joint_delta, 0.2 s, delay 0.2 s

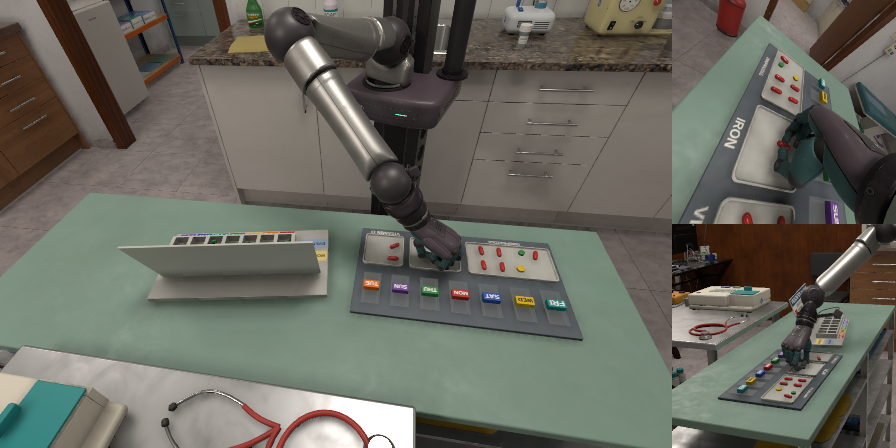R joints 12 75 55 92 -33 28 -61, 459 309 807, 0 0 -100, -17 99 0, 0, tips 18 35 106, 19 56 107, 7 44 69, -10 40 61, -21 40 56. Torso joints 706. Base. Camera 988 385 1414, -61 -38 -69, -50 87 -4

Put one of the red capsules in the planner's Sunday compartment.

R513470518514512519507501t500503499i500498499m500500498r500501499l500500499 B500500500
